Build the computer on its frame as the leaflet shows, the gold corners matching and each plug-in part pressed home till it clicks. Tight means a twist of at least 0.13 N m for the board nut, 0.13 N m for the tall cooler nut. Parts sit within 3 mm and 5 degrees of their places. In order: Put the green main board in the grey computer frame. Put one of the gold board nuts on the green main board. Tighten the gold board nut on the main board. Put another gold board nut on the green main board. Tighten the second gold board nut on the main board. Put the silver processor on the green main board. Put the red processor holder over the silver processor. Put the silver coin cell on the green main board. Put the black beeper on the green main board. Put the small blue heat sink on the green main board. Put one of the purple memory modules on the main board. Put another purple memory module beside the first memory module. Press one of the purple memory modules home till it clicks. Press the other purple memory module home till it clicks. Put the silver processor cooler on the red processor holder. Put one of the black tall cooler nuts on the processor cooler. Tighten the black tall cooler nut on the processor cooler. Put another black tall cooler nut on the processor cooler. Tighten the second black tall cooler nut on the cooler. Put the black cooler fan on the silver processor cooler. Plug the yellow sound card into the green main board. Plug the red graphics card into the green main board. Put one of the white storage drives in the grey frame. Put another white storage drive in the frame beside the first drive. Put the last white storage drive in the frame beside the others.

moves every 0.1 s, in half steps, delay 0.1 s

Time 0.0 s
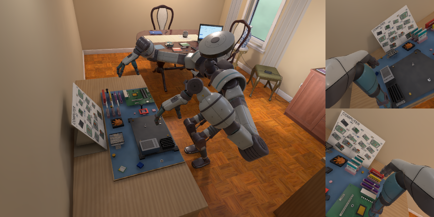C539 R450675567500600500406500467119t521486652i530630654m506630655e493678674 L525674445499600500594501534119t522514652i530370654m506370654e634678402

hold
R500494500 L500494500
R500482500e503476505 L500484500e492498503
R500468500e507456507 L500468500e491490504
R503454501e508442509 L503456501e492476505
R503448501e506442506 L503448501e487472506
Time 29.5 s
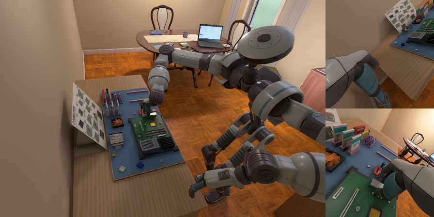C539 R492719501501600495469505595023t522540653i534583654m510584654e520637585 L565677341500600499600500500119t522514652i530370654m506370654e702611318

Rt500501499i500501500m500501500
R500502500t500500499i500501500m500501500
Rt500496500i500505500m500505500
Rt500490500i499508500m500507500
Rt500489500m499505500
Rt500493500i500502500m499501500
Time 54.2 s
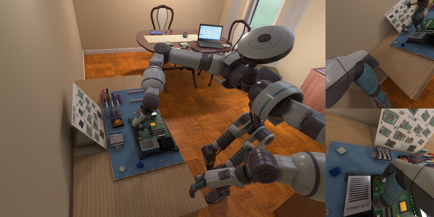C539 R487715446537593491410538520048t521510654i521603655m509554593e509625555 L565676341500600499600500500119t522514652i530370654m506370654e702611318

R531508456i500502500
R536508496
R523510521
R505504523
R500504522
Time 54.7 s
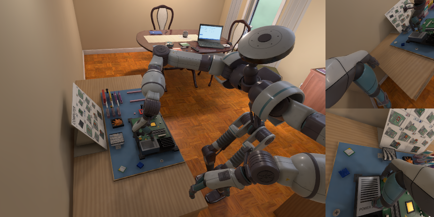C539 R492716440536593491409537519050t521510654i524607655m509554593e509627552 L565677341500600499600500500119t522514652i530370654m506370654e702611318

R501504523
R505504526
R512504526i496496500
R517502520i496492500
R520502513i497490500
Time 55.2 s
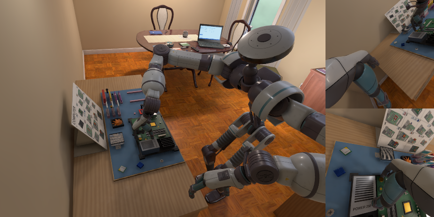C539 R492717445536593491409537519053t521510654i521613654m509554593e510627557 L564677341500600499600500499119t522514652i530370654m506370654e702611318

R513496516i499489500e503492512
R501492523i500490500e506488524
R469488508i500494500e502492506
R443492482i500502500e494498476
R461500451i501504501e487502447
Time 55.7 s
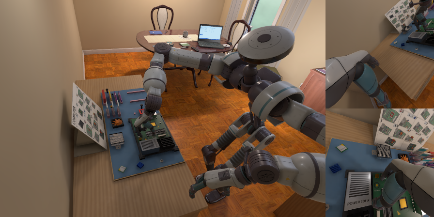C539 R490715448536593491409537520047t521510654i521601654m509554593e510625558 L565676341500600499600500500119t522514652i530370654m506370654e702611318

R502504432i501505500e487504439
R530508454e492504462
R536510496
R522510524
R504502524
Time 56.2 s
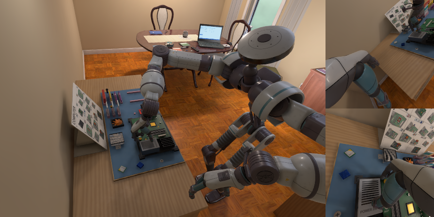C539 R492717440537593492409538520050t521510654i522607654m509554593e508626552 L565677340500600499600500500119t522514652i530370654m506370654e702611318

R497502521
R500502522
R506502524i496498500
R511502524i496495501
R517502520i496491501
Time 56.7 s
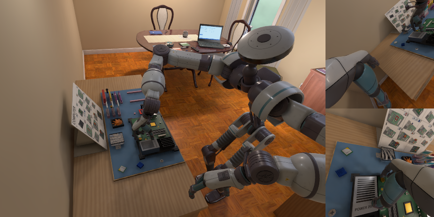C539 R491717444536593491409537519053t521510654i523614654m509554593e509626556 L564677340500600499600500500119t522514652i530370654m506370654e702611318

R520500513i497489501
R513496516i499488500
R501492523i500489500e506490520
R470490510i500493500e501490502
R443492482i500502500e494496476
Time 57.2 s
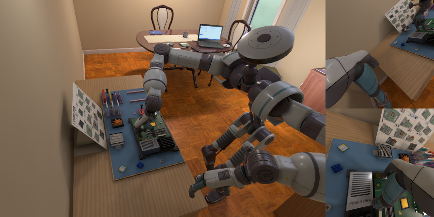C539 R493716449536593491409537520047t521510653i520601655m509554593e510625560 L565677341500600499600500500119t522514652i530370654m506370654e702611318

R461498451i501505500e488502448
R502504432e487504439
R530508454i501503500e492504462
R536512496
R521508522
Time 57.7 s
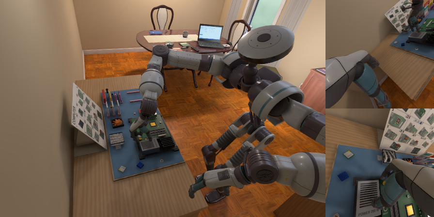C539 R491716438537593492410538520049t521510654i522606655m509554593e508626550 L565677340500600499600500500119t522514652i530370654m506370654e702611318

R505504526
R500504522
R501504523
R506504524
R511504524i496495500
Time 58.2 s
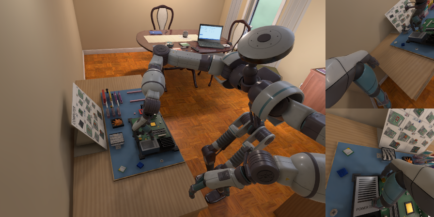C539 R491717443536593491409537519052t521510654i525612655m509554593e509626555 L564677340500600499600500500119t522514652i530370654m506370654e702611318

R516502518i495491500
R520500513i497489500
R515500505i499488500
Ri500489500
Ri500491500
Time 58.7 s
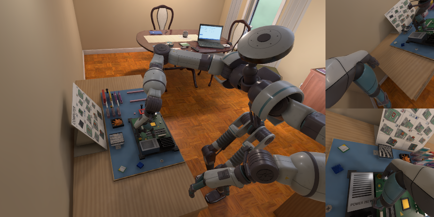C539 R494717447536593491409537520050t521510653i520608654m509554593e510627558 L565677341500600499600500499119t522514652i530370654m506370654e702611318

R502500496i500492500
hold
R503496501i501494500
R499492513
R488488518e506488520
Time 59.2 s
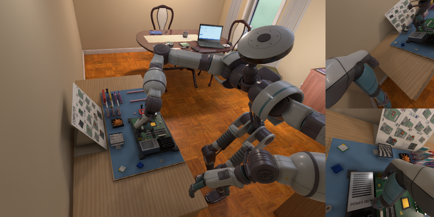C539 R494717447537593491410538521048t521510654i520602654m509554593e510626559 L565677341500600499600500500119t522514652i530370654m506370654e702611318

R458490498i501502501e498490494
R446494468i500505501e491496463
R476502441i500505500e486504442
R515504438i500503500e489502445
R535510470
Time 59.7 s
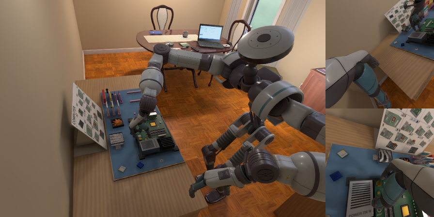C539 R487715441537592491410538520049t521510654i521605655m509554593e508625551 L564676341500600499600500500119t522514652i530370654m506370654e702611318

R532510508
R514504525
R501502523
R500504522i497499499
R502504525
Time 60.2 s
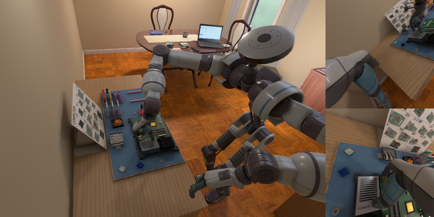C539 R492717441536593491409537518050t521510654i525606655m509554593e509626554 L565677340500600499600500500119t522514652i530370654m506370654e702611318

R506504527
R513502527
R519502519i496491500
R519498514i497489501
R507494519i499490501
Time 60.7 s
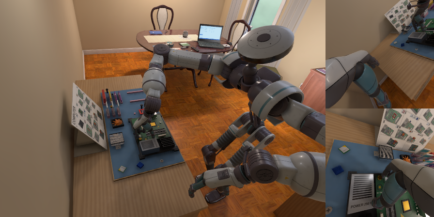C539 R493717447536593491409537520051t521510654i520610654m509554593e510626558 L564676341500600499600500499119t522514652i530370654m506370654e702611318

R489488519i500493501e506488520
R457490499i501501500e498490494
R444494469i501504500e491496463
R476502441e485504440
R515504438e489502445
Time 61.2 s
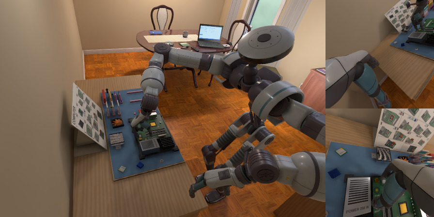C539 R487715445537592491410538520049t521510654i521605655m509554593e509625554 L565676341500600499600500500119t522514652i530370654m506370654e702611318

R536510472
R532508508
R516510525
R502504522
R500506522
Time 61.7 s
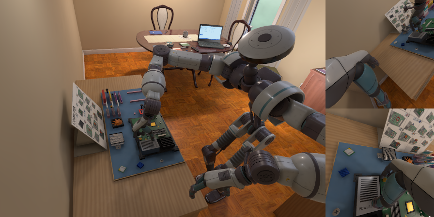C539 R492716440536593491409537519050t521510654i525607655m509554593e509626553 L565677341500600499600500500119t522514652i530370654m506370654e702611318

R502504525
R507504526
R514502525i496493500
R520502516i496490500
R518498512i498488500
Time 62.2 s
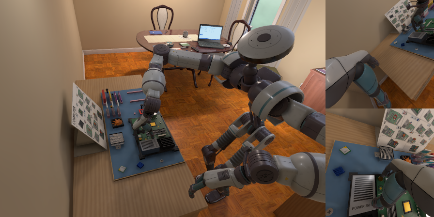C539 R492717446536593491409537519053t521510654i521613654m509554593e510626558 L564676341500600499600500499119t522514652i530370654m506370654e702611318

R507494519i499489500e505490518
R491490520i500491500
R458490498i500501500
R444494469i501504500
R475500442i501505500e486500442
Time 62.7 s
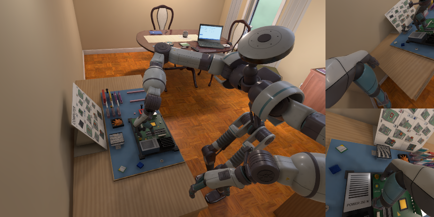C539 R489715448537593491409538520048t521510654i520602654m509554593e510626557 L565676341500600499600500500119t522514652i530370654m506370654e702611318

R515506438e487500444
R535508470e494502473
R532510508
R514504525
R501504523
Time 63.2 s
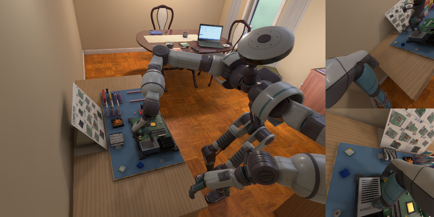C539 R492716440536593491409537520050t521510654i523607655m509554593e509626552 L565677340500600499600500500119t522514652i530370654m506370654e702611318

R500504522i497499500
R502504525
R509504525
R514504525i495494500
R518502517i496490501
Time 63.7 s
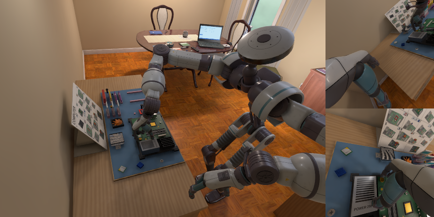C539 R492717445536593491409537519053t521510654i522614654m509554593e510626557 L564677341500600499600500499119t522514652i530370654m506370654e702611318

R518500510i498488501
Ri499490501
Ri500491500
R502500496
Ri500494500
